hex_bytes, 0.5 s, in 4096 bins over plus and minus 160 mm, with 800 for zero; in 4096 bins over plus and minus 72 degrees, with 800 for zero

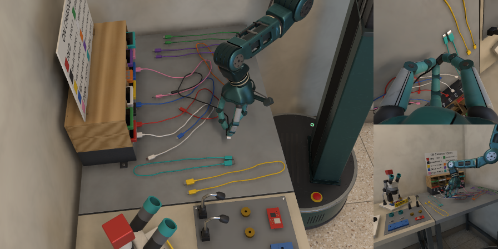R 68 984 771, -23 91 -34, -80 -38 -47, 12, tips 0 -8 153, 21 12 157, -9 5 154. Base. Camera 1058, -5 78 62, 100 6 0

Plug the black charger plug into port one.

64FBE578D52879CA72FFF800800800800800800800800800800800800
